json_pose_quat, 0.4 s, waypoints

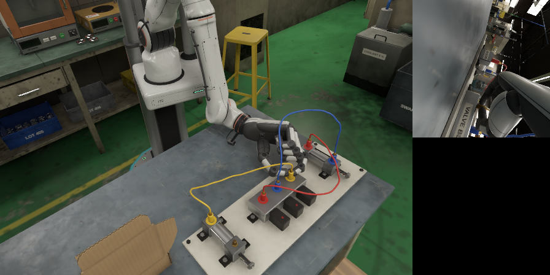R 722 183 885, 95 -15 -29, 19 98 12, 0, tips 20 53 154, 26 79 158, 9 64 89, -14 61 80, -31 60 72. Base. Camera 1126 -182 1476, -72 23 -65, 36 93 -6
{"arm": {"position": [0.722, 0.183, 0.885], "rotation": [0.597, 0.111, 0.795, -0.011], "gripper": 0.000, "thumb": [0.020, 0.053, 0.154], "index": [0.026, 0.079, 0.158], "middle": [0.009, 0.064, 0.089], "ring": [-0.014, 0.061, 0.080], "little": [-0.031, 0.060, 0.072]}, "base": [0.000, 0.000, 0.000]}

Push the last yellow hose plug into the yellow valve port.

{"arm": {"position": [0.721, 0.183, 0.880], "rotation": [0.591, 0.100, 0.800, -0.030], "thumb": [0.027, 0.070, 0.145], "index": [0.030, 0.059, 0.145], "middle": [0.009, 0.064, 0.088], "ring": [-0.015, 0.062, 0.079]}}
